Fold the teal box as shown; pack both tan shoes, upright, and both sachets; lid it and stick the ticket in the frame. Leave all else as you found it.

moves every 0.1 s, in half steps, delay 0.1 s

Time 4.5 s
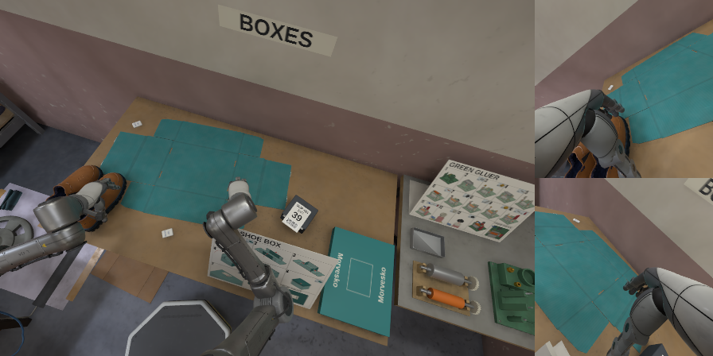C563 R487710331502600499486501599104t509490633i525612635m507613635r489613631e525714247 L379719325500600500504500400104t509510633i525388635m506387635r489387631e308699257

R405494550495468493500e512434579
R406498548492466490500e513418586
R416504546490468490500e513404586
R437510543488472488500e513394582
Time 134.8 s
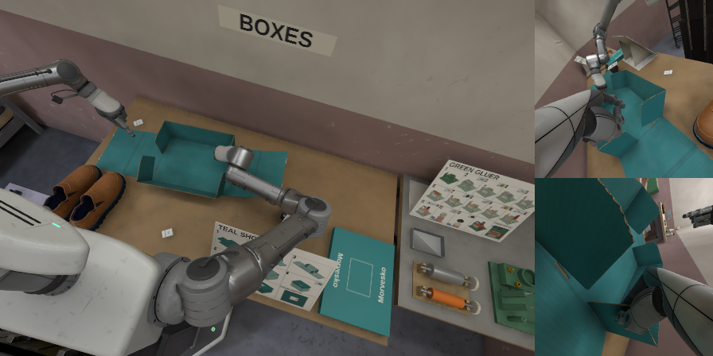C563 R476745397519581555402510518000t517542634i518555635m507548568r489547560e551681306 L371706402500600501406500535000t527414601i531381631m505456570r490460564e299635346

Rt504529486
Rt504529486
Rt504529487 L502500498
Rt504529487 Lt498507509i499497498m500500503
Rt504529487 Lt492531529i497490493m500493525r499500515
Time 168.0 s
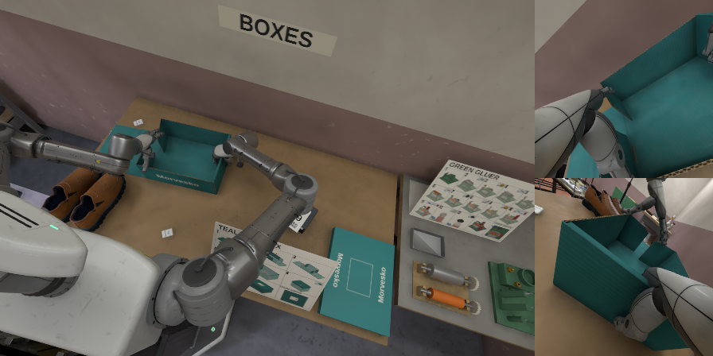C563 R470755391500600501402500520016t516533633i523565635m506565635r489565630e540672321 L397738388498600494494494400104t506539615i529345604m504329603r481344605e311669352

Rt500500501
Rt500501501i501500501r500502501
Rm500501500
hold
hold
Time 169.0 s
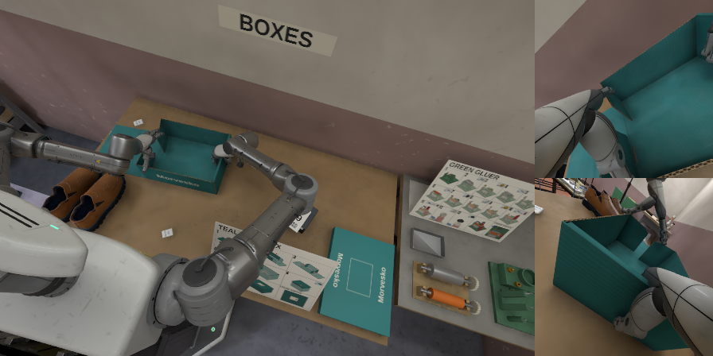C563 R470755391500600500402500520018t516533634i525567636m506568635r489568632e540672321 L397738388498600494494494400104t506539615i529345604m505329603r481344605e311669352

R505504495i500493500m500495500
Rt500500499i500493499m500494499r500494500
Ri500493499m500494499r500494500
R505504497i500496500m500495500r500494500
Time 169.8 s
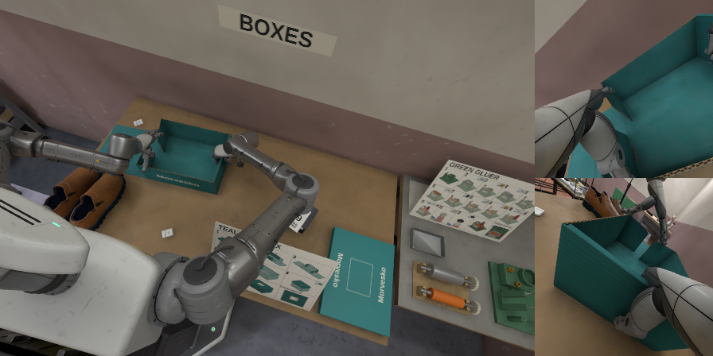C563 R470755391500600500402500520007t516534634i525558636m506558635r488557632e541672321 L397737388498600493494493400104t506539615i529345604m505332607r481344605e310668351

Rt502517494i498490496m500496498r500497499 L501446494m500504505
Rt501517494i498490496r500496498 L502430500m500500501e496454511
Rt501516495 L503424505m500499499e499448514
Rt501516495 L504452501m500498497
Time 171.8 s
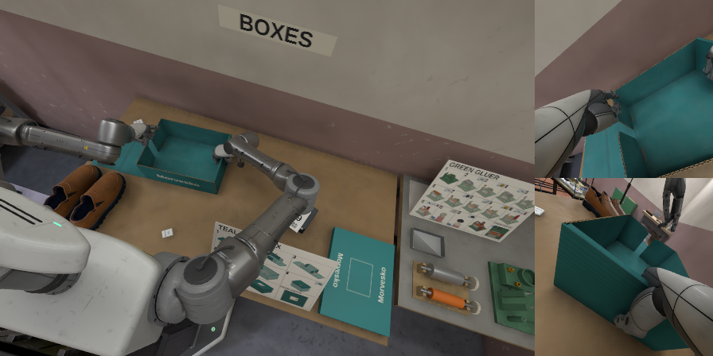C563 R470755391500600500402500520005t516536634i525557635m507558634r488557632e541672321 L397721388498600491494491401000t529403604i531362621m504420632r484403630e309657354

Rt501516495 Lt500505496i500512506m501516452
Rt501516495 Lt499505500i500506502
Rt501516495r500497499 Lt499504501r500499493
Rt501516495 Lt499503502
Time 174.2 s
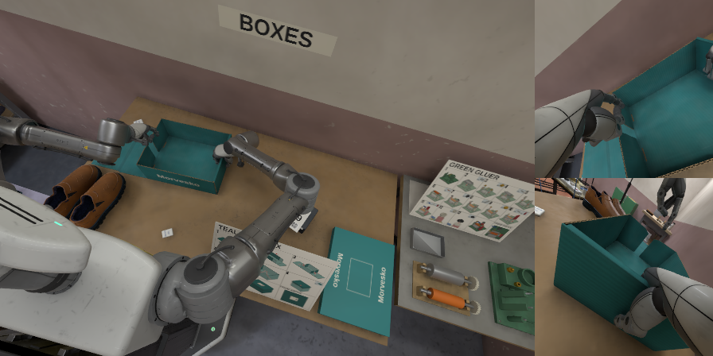C563 R471755391501600500402501520005t516536634i525557636m507558634r489557632e541672321 L397721388498600491494491401000t527414602i531381631m505456570r489459563e309657354

R511498496t501517494 B499506500
R515498497t501517494r500497499 B499508500
R517498495t501517494 B499509500
R519498495t501517494 B499510500
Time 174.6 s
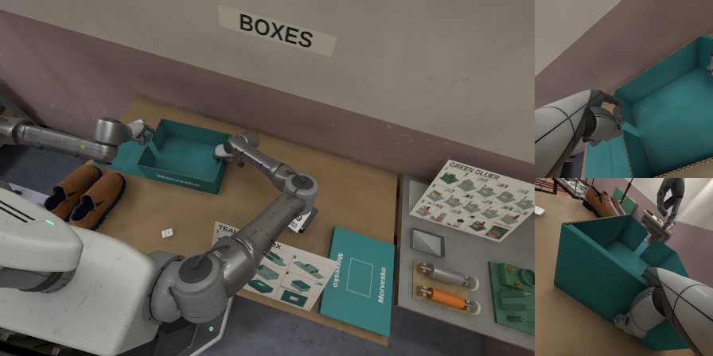C563 R471755390501600500402501520005t516536634i525557636m507558634r488557632e540672320 L394720388498600492494491401000t527414602i531381631m505456570r489459563e306657354

R523498494t501517494 B499512500
R528498493t501517494r500496498 B499514500
R528498493t501517494 B499514500
R528498493t501517494 B499515500
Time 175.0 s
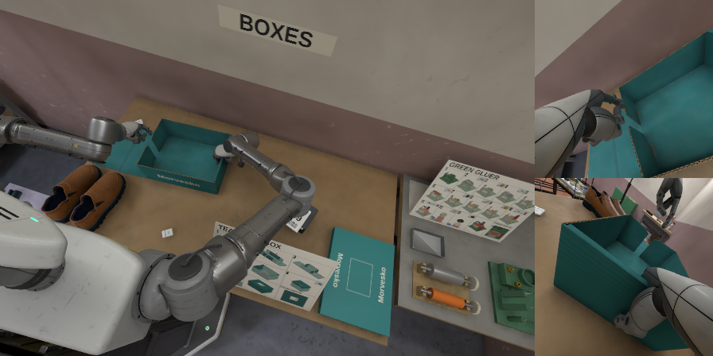C563 R471755390500600500402500520005t516536634i525557636m507558634r488557632e537672319 L389721389498600491494491401000t527414602i531381631m505456570r489459563e301657355

R532498494t501517494r500497499 B499516501
R529500497t501517494 B499518501
R522500504t501517494m499497499 B499519502
R519502506t501517494 B499519501
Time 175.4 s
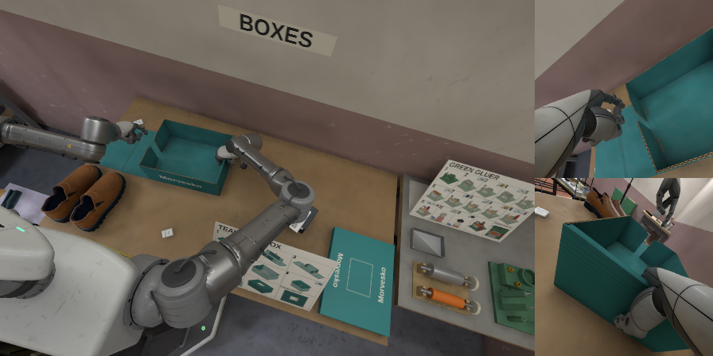C563 R473754389500600500402500520005t516536634i525556636m507557634r488557632e532672317 L383719388497600492494492401000t527414602i531381631m505456570r489459563e292657355

R520506504t501518494m500498499e519494483 B500519499
R524508504t501518494 B500517497
R528506505500500502500t500518494 B500514498
R535506500t500517494 B499512500
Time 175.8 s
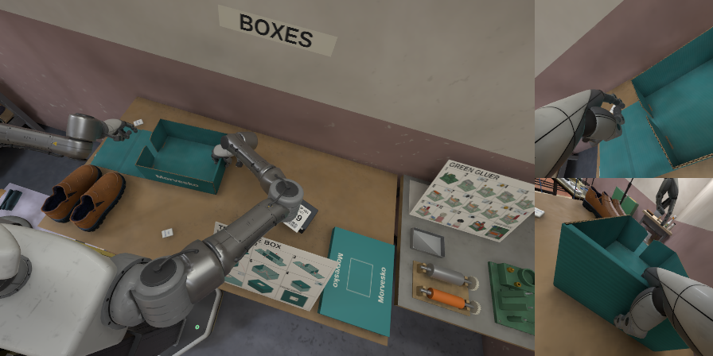C563 R469754390501600500402501520005t516536634i525556636m507557634r488557632e526671318 L374720391498600492494492401000t527414602i531381631m505456570r489459563e285657356

R533502496t500517494r501496498 B498511500
R523500496t500517494 B497510500
R517502497t500518494 B498509500
R514502499t500518494r500497499 B498509501
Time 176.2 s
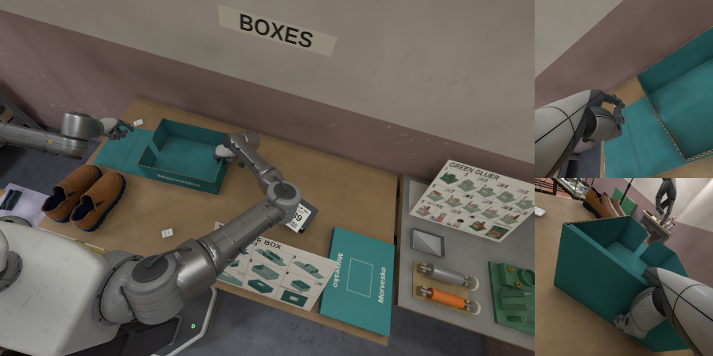C563 R471754390500600500402500520005t516536634i525556636m507557634r489556632e523671316 L370720391497600492493492401000t527414602i531381631m505456570r489459563e280657357

R516504501t500518494 B499509500
R514504503t500518494 B500507500
R512504502t500518494 B500505500
Rt500518494 B499504500
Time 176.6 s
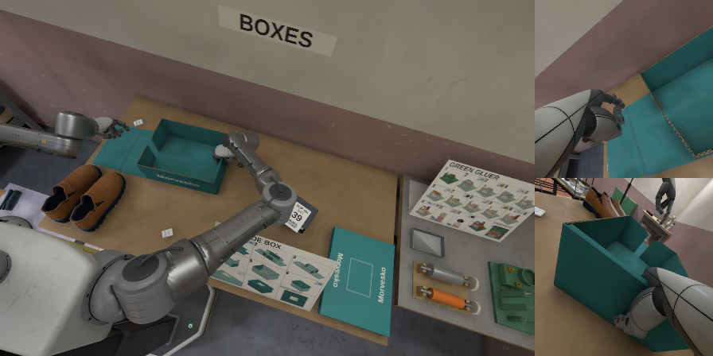C563 R471754390500600500402500520005t516536634i525556636m507557634r489557632e520671316 L366720392498600492494492401000t527414602i531381631m505456570r489459563e276657357

R502502502t500518494
R500500502t500518494
Rt500518494
Rt500518494
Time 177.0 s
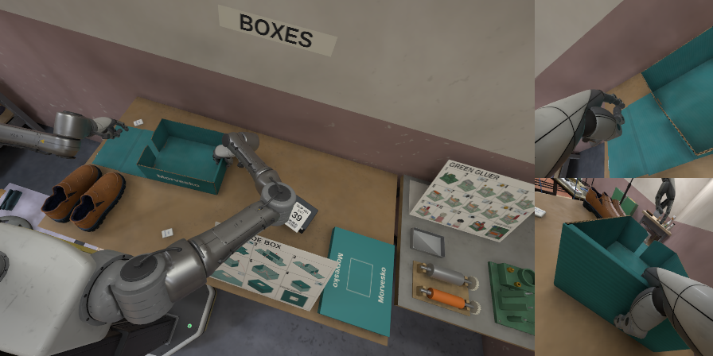C563 R471754390500600500402500520005t516536634i525556636m507557634r489557632e519671315 L365720392498600492494492401000t527414602i531381631m505456570r489459563e275657357

Rt500518494
Rt500518494
Rt500518494
Rt500518494
Rt500518494
Rt500518494
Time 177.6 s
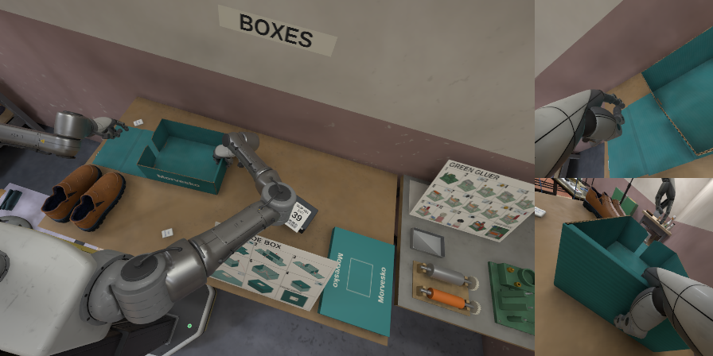C563 R471754390500600500402500520005t516536634i525556636m507557634r489557632e519671315 L365720392498600492494492401000t527414602i531381631m505456570r489459563e275657357

Rt500518494
R495502503t500518494 L480504511496502497500
R487500504t500518495 L441506524491504492500
R477500506t500518495 L413508533486508489500
R470500509t500518494 L404508537484508489500
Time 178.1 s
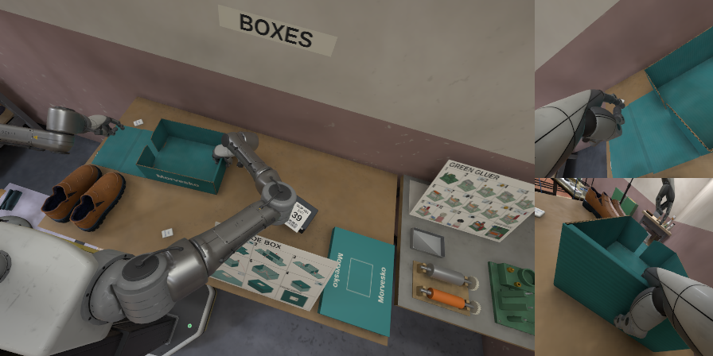C563 R469754390500600500402500520005t516536634i525556636m507557634r489557632e519671316 L357720395500599487491488401000t527414602i531381631m505456570r489459563e270654353

R466502510t500518494 L403508539484508489500
R465504512t500518494 L407508540484508487500e462444461
R468504510t500517494r500496498e508500489 L407508540484508487500e472448466
R470502509t500517494e507496495 L405508540484508489500
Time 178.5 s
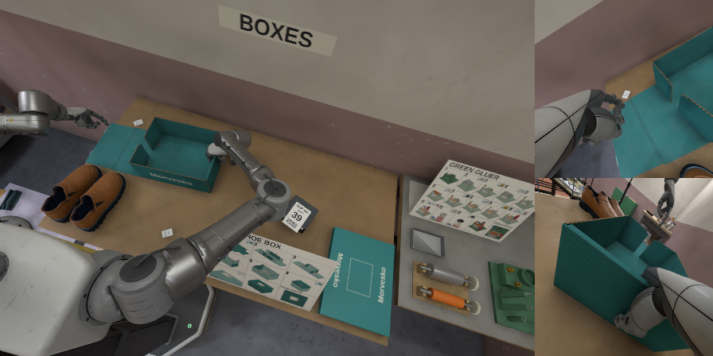C563 R462754392500600500402501520005t516536634i525556636m507557634r489557632e516672318 L337721402508596475483477404000t527414602i531381631m505456570r489459563e258643343

R476502508t500517494m500498500 L406508538484506489500
R482502507t500518494r500497499 L404508537484506489500
R489504504t500518494 L403514539483508491500
R495508503t500518494 L407520540481510490500
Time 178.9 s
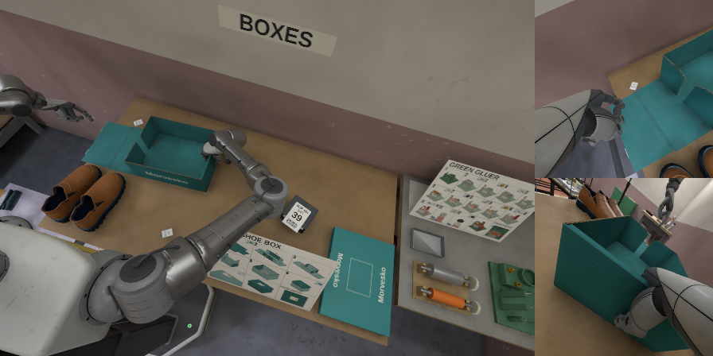C563 R458754393500600500402501520005t516536634i525556636m507557635r489557632e514672320 L317722409515592463475467409000t527414602i531381631m505456570r489459563e255637338

R499510504t500518494m499498499r500496498 L416534535484508487500
Rt500517494 L426554529489506484500
Rt500517494 L439572523491504484500
Rt500518494 L454584518495502485500
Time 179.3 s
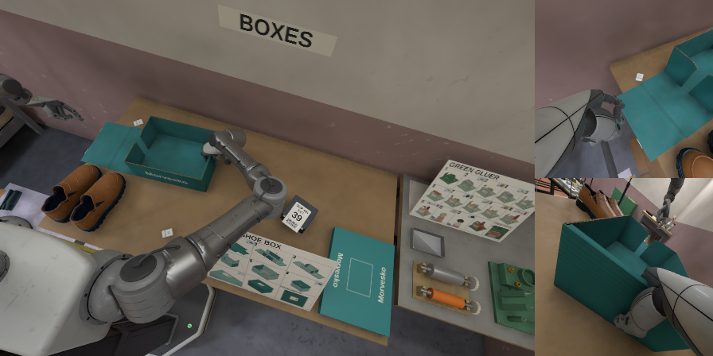C563 R458755393500600500402500520005t516536634i525556636m506557635r488556632e514673321 L300731414523585452466461414000t527414602i531381631m505456570r489459563e258643342

Rt500518494r500497499 L465592514497500485500
Rt500518494 L471596513497498485500
Rt500518494 L477578512498498489500
Rt500517494 L486542510499500496500
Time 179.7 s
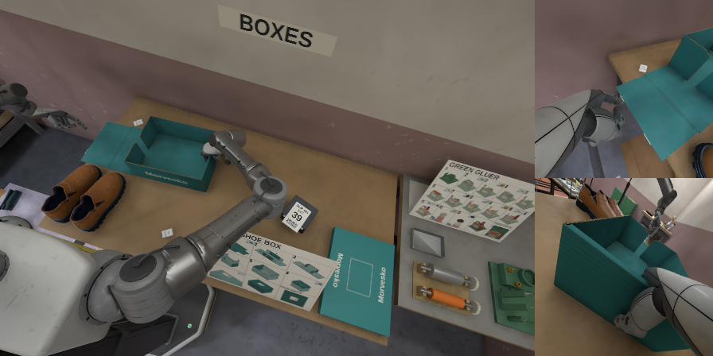C563 R458755393500600500402500520005t516536634i525556636m506557635r488557632e514673320 L294749416533580449461463416000t527414602i531381631m505456570r489459563e264660347

Rt500517494r500496498 L491514506500500500500
Rt500517494 L495504505
Rt500517495
Rt500518495
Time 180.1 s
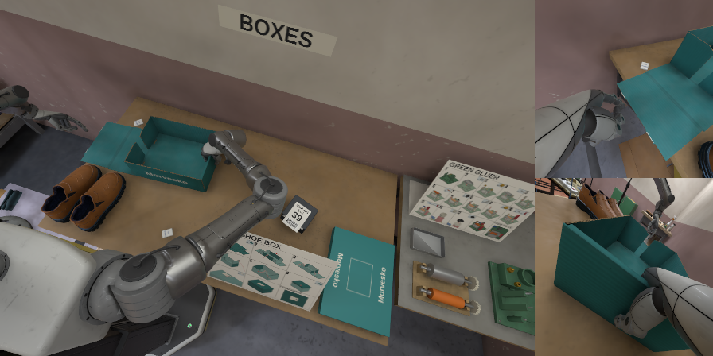C563 R458755393500600500402500520005t516536634i525556636m506557635r488556632e514673320 L294752416534579449461463416000t527414602i531381631m505456570r489459563e266665347

R497504504t500518494r501497499
R497506506t500518494 L494508511
R497506506t500518494 L492510513
R499508506t500517494
R499508506t500517494r500496498 L494508511
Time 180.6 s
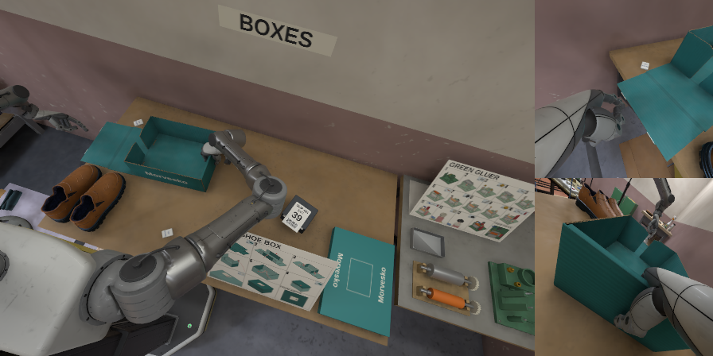C563 R457755393500600500402500520005t516536634i525556636m506557635r489557632e514673321 L293752417534579449460463416000t527414602i531381631m505456570r489459563e267665348

Rt500517494
Rt500517494i498492497
Rt500517494r500497499
Rt500517494 L497522508500500498500
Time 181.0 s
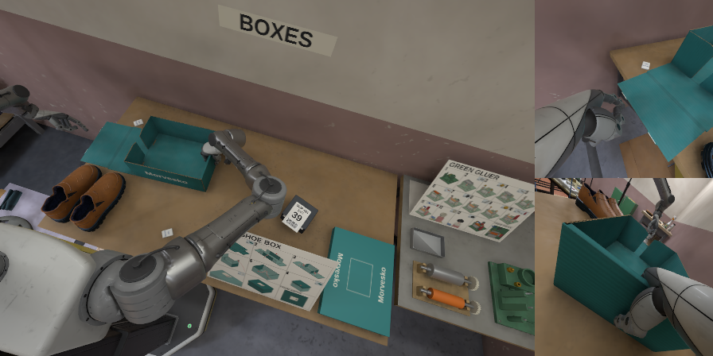C563 R457755393500600500402500520005t516536634i525556636m506557635r489556632e513673321 L293752417534579449461463416000t527414602i531381631m505456570r489459563e268666349

Rt500518494 L499548508499500494500e504510501
Rt500518495 L500566510498500489500
Rt500517495 L499572514498500489500
Rt500518494 L504566511498500491500
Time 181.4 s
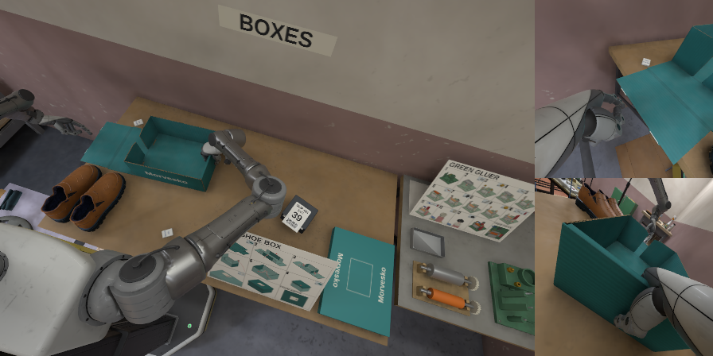C563 R457755393500600500402500520005t516536634i525556636m506557635r489556632e513673321 L294762417539577449459465416000t527414602i531381631m505456570r489459563e274672351

Rt500518494 L515554509
Rt500517494 L523536508500500498500
Rt500517494 L532520504
Rt499517494 L526496503
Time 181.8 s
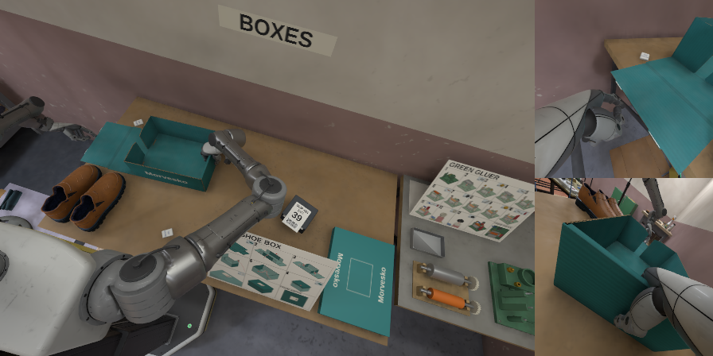C563 R457755393500600500402500520005t516536634i525556636m506557635r489557632e513673321 L300770416542575448457466416000t527414602i531381631m505456570r489459563e282681354

Rt499517494 L516472501
Rt499517494 L509454504498500500500e434432474
Rt499518494 L509446504e441430477
Rt499518494 L514444503e447432480
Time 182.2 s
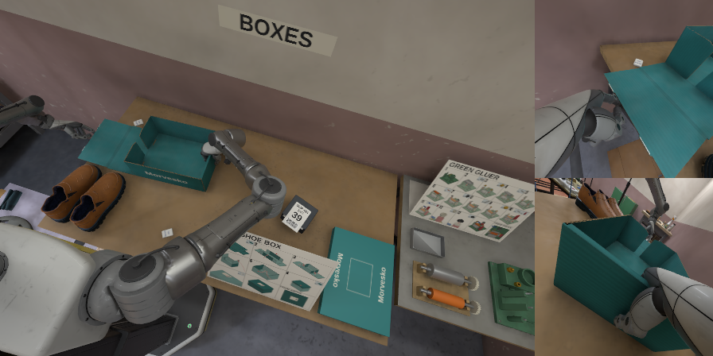C563 R457755393500600500402500520005t516536634i525556636m506557635r489556632e513673321 L304762415541575448458465416000t527414602i530381631m505456570r489459563e273675350

Rt499517495 L518446499
Rt499518494 L527444499502502498500i502500500
Rt499518494 L533440498507506497500
Rt499518494 L542438495511512496500
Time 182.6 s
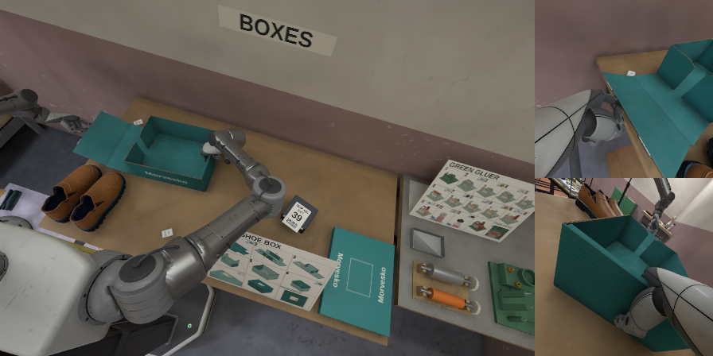C563 R457755393500600500402500520005t516536634i525556636m506557635r489556632e513673321 L310748413541575449457467416000t527414602i531381631m505456570r489459563e265664347

Rt499518494 L548442493515516495500i501501501
Rt499518494 L555444490518518493500e473444481
Rt499518494 L561444491522520492500
Rt499518494 L554454494521520494500i501500500
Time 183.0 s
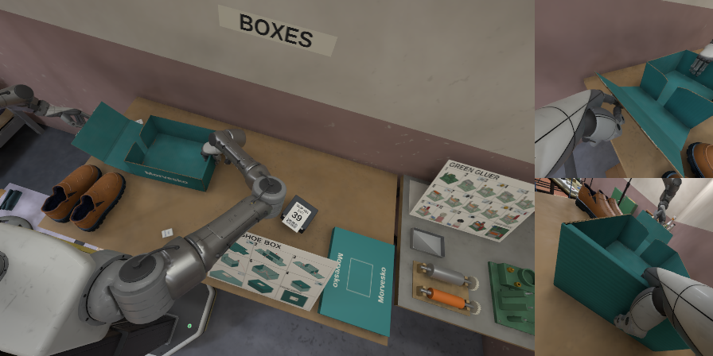C563 R457755393500600500402500520005t516536634i525556636m506557635r489556632e513673321 L321734411538580454446479418000t527414602i531382632m505456570r489459563e260654343

Rt499518494 L542470495517518495500
Rt499518494 L533478500517516497500i501499499
Rt499518494 L531480500516514499500
Rt499517494m500498499 L531482500514514499500
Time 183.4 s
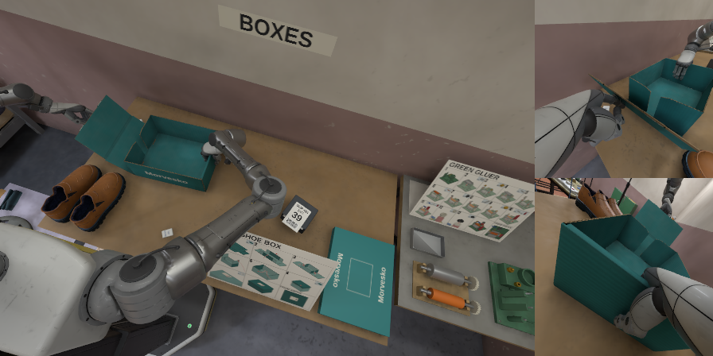C563 R457755393500600500402500520005t516536634i525556636m506557635r489556632e513673321 L331726409535586462436492424000t527414602i531381631m505456570r489459563e258650342

Rt499518494 L530484501514516499500
Rt499518494 L532486504516518499500
Rt499518494 L532486502516518499500
Rt499517494 L530486501516518499500
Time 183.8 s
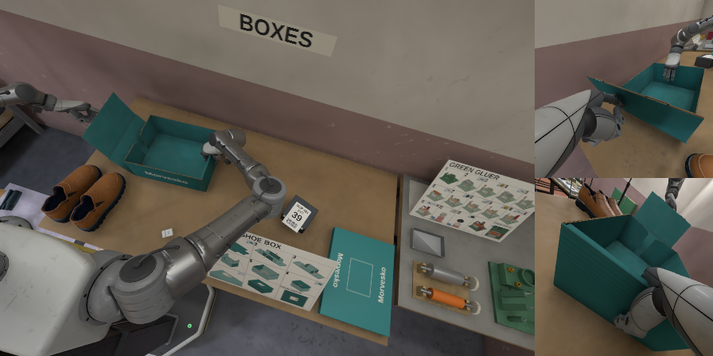C563 R457755393500600500402500520005t516536634i525556636m506557635r489556632e513673321 L338722409531590469427501432000t527414602i531381631m505456570r489459563e259649342

Rt499517494i498493497 L530490503516518499500
Rt499518494 L532494504516518499500e505488507
Rt499518494 L532494504516520499500e506486509
Rt499518494 L532494504514520499500i500500501
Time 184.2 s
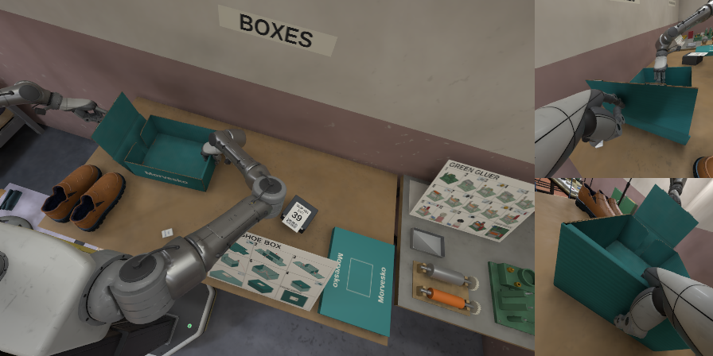C563 R457755393500600500402500520005t516536634i525556636m506557635r489556632e513673321 L345719409527593477418510443000t527414602i531381631m505456570r489459563e260649344

Rt499517494 L532496504514522499500
Rt499517494 L531496506516522499500
Rt499517494 L531498508516522499500i501498499
Rt499518494 L533500508514522499500i501499499
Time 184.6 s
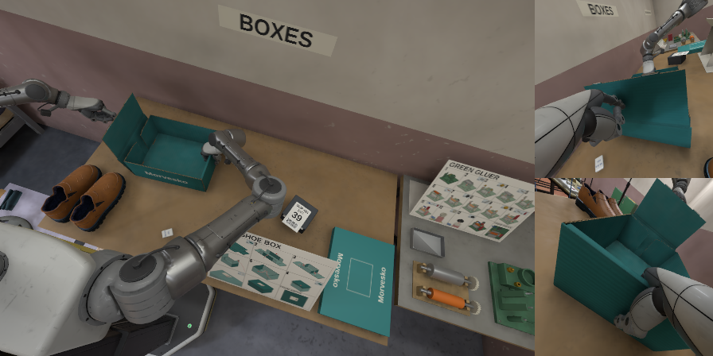C563 R457755393500600500402500520005t516536634i525556636m506557635r489556632e513673321 L353717409524596484410516459000t527414602i531382632m505456570r489459563e262651346

Rt499517494 L535502508512524500500
Rt499517494 L535504508512524500500i501498499
Rt498517494 L535506508513524498500i501499499
Rt498517494 L535506508512524500500
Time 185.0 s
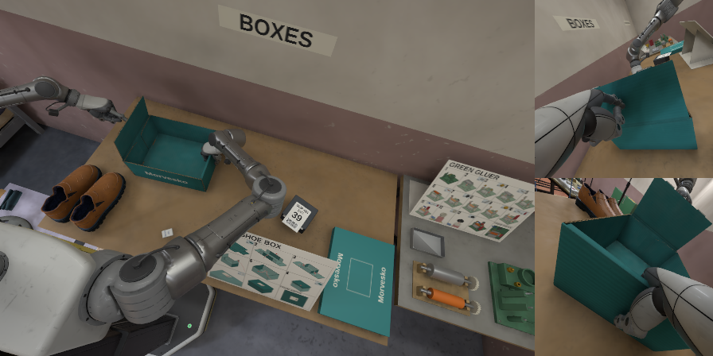C563 R457755393500600500402500520005t516536634i525556636m506557635r489556632e513673321 L361717410522597490405520478000t527414602i531382631m505456570r489459563e267655351

Rt498517494 L535508508510524500500
Rt498517494 L535510508510524500500i501497499
Rt498517495 L537512509510524500500i501496498e532502526
Rt498517495 L535512508508524501500
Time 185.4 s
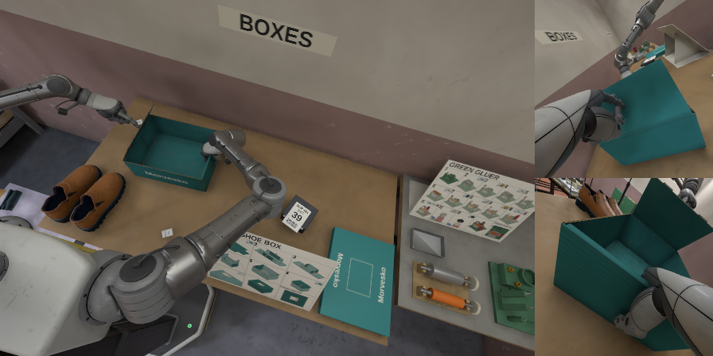C563 R457755393500600500402500520005t516536634i525556636m506557635r489556632e513673321 L369718411521598494402521497000t527414602i531384632m505456570r489459563e273659356

Rt498518495 L533514508506524501500i501495498
Rt498518494 L533518508506522503500i501495498
Rt498518494 L533516508506522503500i501495499
Rt498518494 L523514506504516503500
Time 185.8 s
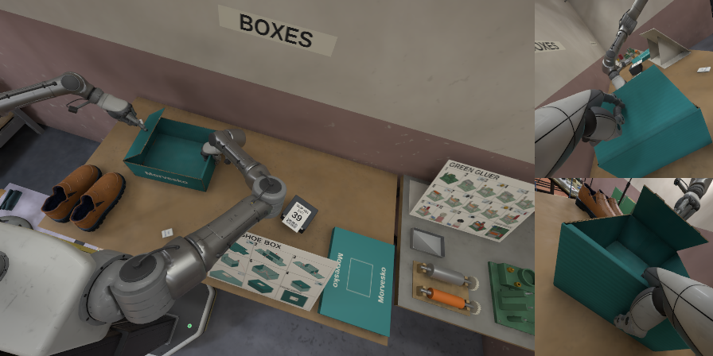C563 R457755393500600500402500520005t516536634i525556636m506557635r489556632e513673321 L377720412520598496403520516000t527414602i531382630m505456570r489459563e282662361

Rt498517494 L509510506i500498500
Rt498517494
Rt498517494
Rt498518494 Li499501501
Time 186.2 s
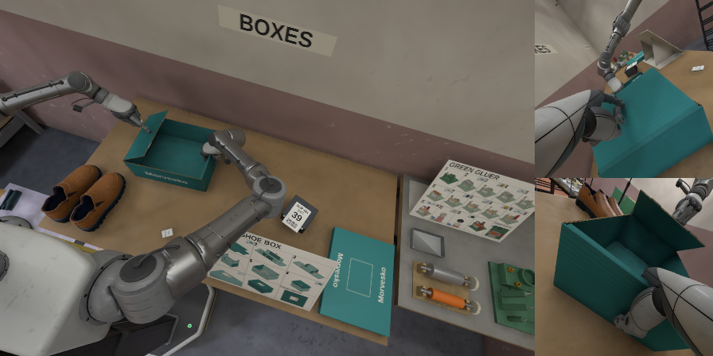C563 R457755393500600500402500520005t516536634i525556636m506557635r489556632e513673321 L379721412519598496404519521000t527414602i532380631m505456570r489459563e286664363

Rt498518494 Lt499503504i499502501m500501500
Rt498517494 Lt495518519i497503502m500502515r500502506
Rt498517494 Lt489546532i496505503m500487545r500500533
Rt498517494 Lt485573530i496505503m501450562r499474561
Rt498517494 Lt486576515i496507503m501439549r499436560
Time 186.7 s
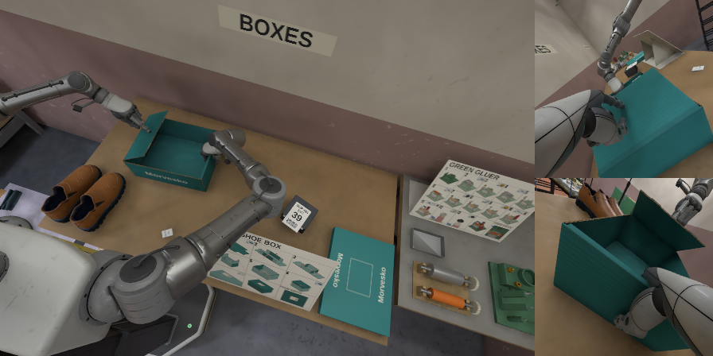C563 R457755393500600500402500520005t516536634i525556636m506557635r489556632e513673321 L379721412519598496404520521007t521442627i529382633m505455600r489463583e286664363

Rt498517495 Lt491553501i496505502m501450521r499429535
Rt498517495 Lt496528496i496505502m501477503r501451508
Rt498517495 Lm500485500
Rt498518494i499494498 Li498503501m500490500r501493499
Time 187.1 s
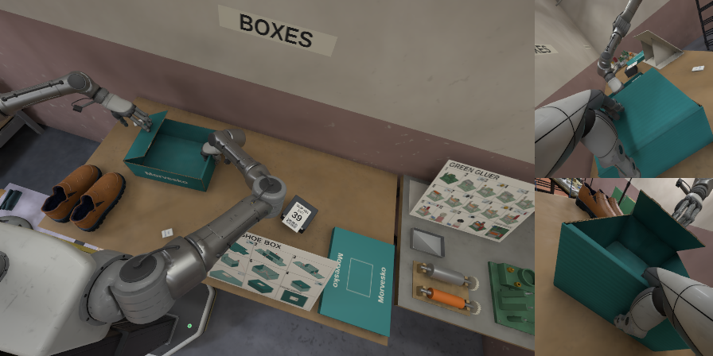C563 R457755393500600500402500520005t516536634i525556636m506557635r489556632e513673321 L379721412519598496404520521100t509507634i525387635m507396636r488391632e286664363

Rt498518494
Rt497518494 L503514492498500491500t500501500i501500500m500493500
Rt497517494 L511528474496500477500i501499500
Rt497517494 L513540472493498470500m500494499
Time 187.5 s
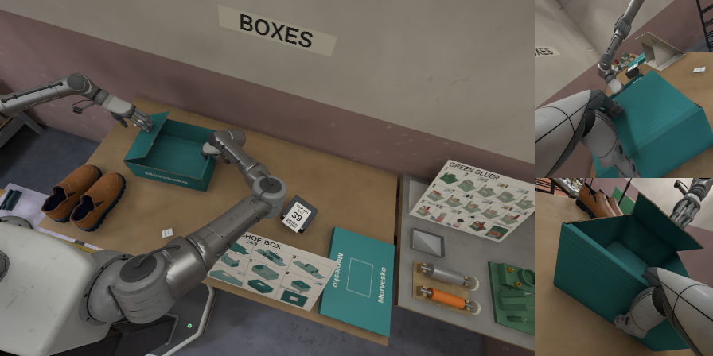C563 R457755393500600500402500520005t516536634i525557636m506557635r489556632e513673321 L380722410524597495405525520104t509510633i524389635m506389636r489387632e285665362

Rt497517494 L515544486493500472500m501496499
Rt497517494 L518544499497500483500
Rt497517494 L518540501498500498500m501499500e511508504
Rt497517494 L516532501501500508500
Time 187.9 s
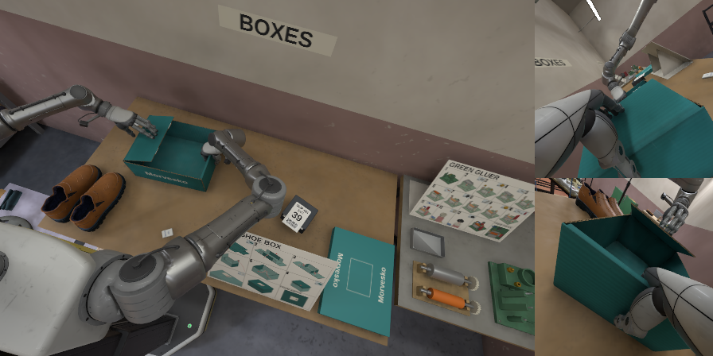C563 R457755393500600500402500520005t516536634i525556636m506557635r489556632e513673321 L384730407540591492410540519104t509510633i525388635m507384635r489387632e284677358

Rt497517494 L514528501503500517500m500501500
Rt497517494 L512522502503500515500i500499500m500502500
Rt497517494 L505512505502500509500m500503500
Rt497517494 L499506506
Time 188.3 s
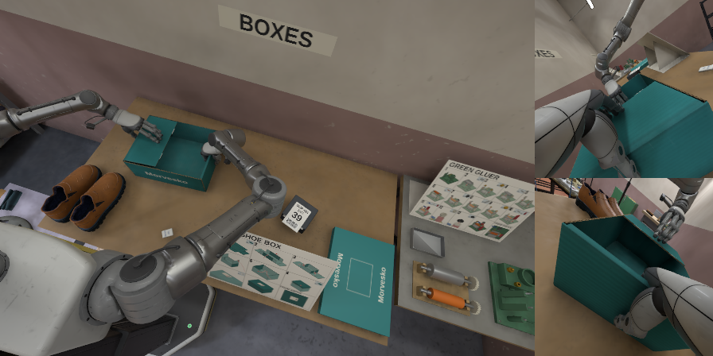C563 R457755393500600500402500520005t516536634i525556636m506557635r489556632e513673321 L387734406531595493407532519104t509510633i525387635m507385635r489387632e287675360

Rt497517494 Lm499502501
Rt497517494 Lm499502501
Rt497517494 L502510502501500504500
Rt497517494 L506514499502500511500m499503501
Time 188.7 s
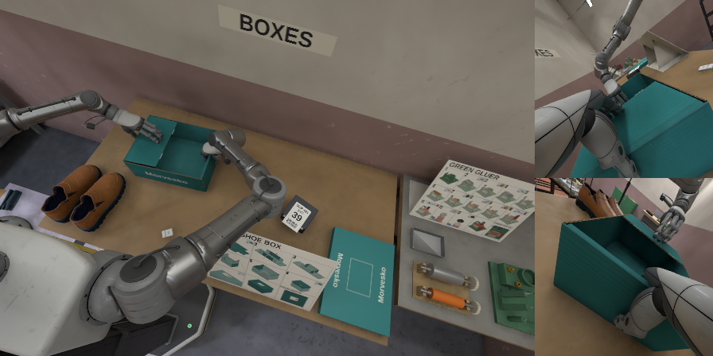C563 R457755393500600500402500520005t516536634i525556636m506557635r489556632e513673321 L387734406530595494407531520104t509510633i525388635m507386635r489387632e287675360

Rt497517494 L508516499503500517500
Rt497517494 L506514501503500517500
Rt497517494 L504510503502500511500m501501500
Rt497517494 L501508504501500506500m501500500
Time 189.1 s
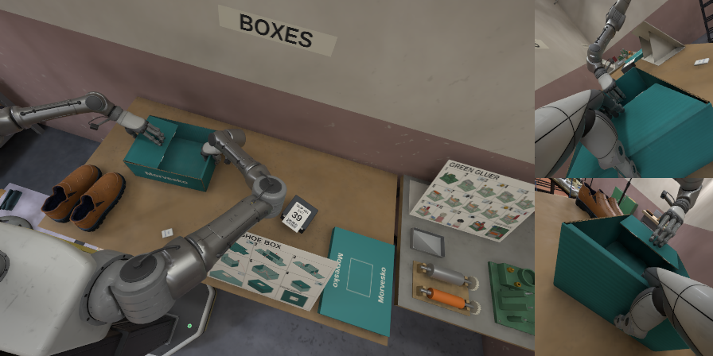C563 R457755393500600500402500520005t516536634i525556636m506557635r489556632e513673321 L388736405520598496404521520104t509511633i525388635m506389636r489387632e289672362

Rt497517495 L499506506
Rt497517495 Lm501499500
Rt497517494 Lt501496502i500499500m501500500
Rt497517494 L497506506500500500500i500503500m500503499r500504500
Rt497517494 L497504508t500498501i500506501m500507500r500507500
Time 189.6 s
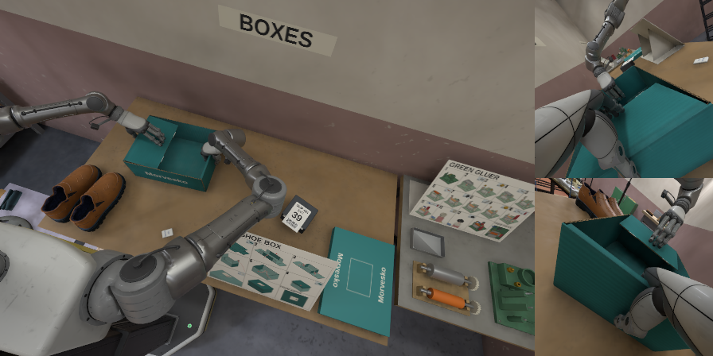C563 R457755393500600500402500520005t516536634i525556636m506557635r489556632e513673321 L388736405519598496404519520104t508512632i525388635m507387636r489387632e289671363

Rt497517494 L499506508i500510500m500511500r500510500
Rt497517494 L499510508499500504500i500505500m500506500r500504500
Rt497517494 L499516508502500511500i500504500m500505500r500504500
Rt497517494 L499520506503500517500t500498500m500501500r500504500
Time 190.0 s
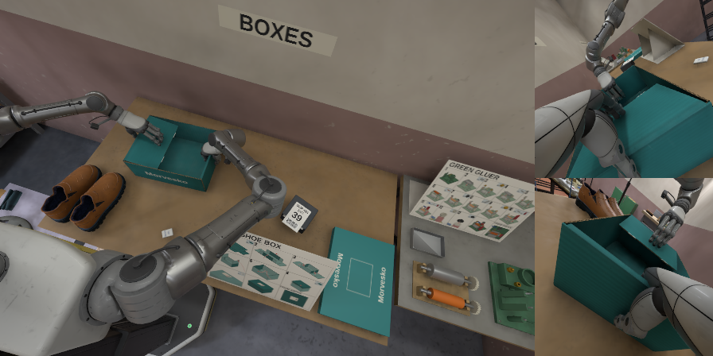C563 R457755393500600500402500520005t516536634i525556636m506557635r489556632e513673321 L388736406518598496404519520098t509510633i525397635m507395635r489396631e290671363

Rt497517494 L497522506505500519500t500480504i500512501m499506500r500507500
Rt497517494 L497522508505500519500t501461503i499521500m500511500
Rt496517494 L497522508505500519500t502450500i499528500m500515500
Rt497518495 L499524504505502519500t501456498i499522499
